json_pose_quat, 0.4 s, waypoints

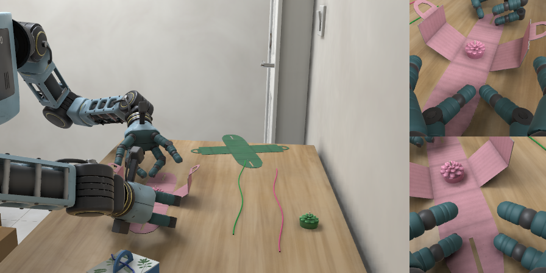R 469 -86 868, 22 84 -50, 97 -25 0, 33, tips 19 -25 109, 19 25 110, -19 24 109, -19 -24 109. L 418 79 891, 33 -85 -41, -93 -36 0, 112, tips 19 66 131, 19 -66 131, -19 -10 131, -19 9 131. Base. Camera 657 -867 1237, -11 96 -27, 99 12 1
{"right": {"position": [0.469, -0.086, 0.868], "rotation": [0.306, -0.686, -0.529, -0.395], "gripper": 0.033, "thumb": [0.019, -0.025, 0.109], "index": [0.019, 0.025, 0.110], "middle": [-0.019, 0.024, 0.109], "ring": [-0.019, -0.024, 0.109]}, "left": {"position": [0.418, 0.079, 0.891], "rotation": [0.308, 0.693, -0.472, 0.450], "gripper": 0.112, "thumb": [0.019, 0.066, 0.131], "index": [0.019, -0.066, 0.131], "middle": [-0.019, -0.010, 0.131], "ring": [-0.019, 0.009, 0.131]}, "base": [0.000, 0.000, 0.000]}

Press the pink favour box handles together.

{"right": {"position": [0.469, -0.086, 0.865], "rotation": [0.307, -0.686, -0.529, -0.394], "index": [0.019, 0.025, 0.109], "middle": [-0.019, 0.026, 0.111], "ring": [-0.019, -0.025, 0.111]}, "left": {"position": [0.436, 0.048, 0.891], "rotation": [0.315, 0.688, -0.476, 0.448], "thumb": [0.019, 0.065, 0.131], "middle": [-0.019, -0.009, 0.131]}}
